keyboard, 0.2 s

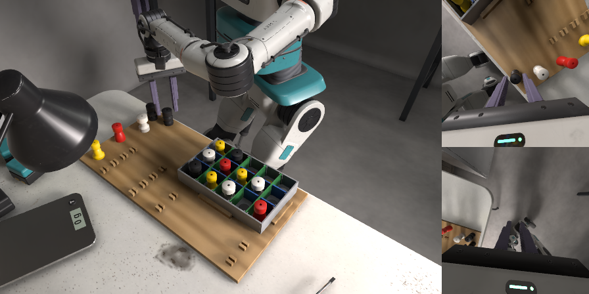R -265 459 1111, 0 100 0, 46 0 89, 24. L -168 599 811, 0 100 0, -94 0 -35, 41. Base. Camera 669, -1 68 73, 100 1 0

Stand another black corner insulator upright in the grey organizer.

L> f5 x40
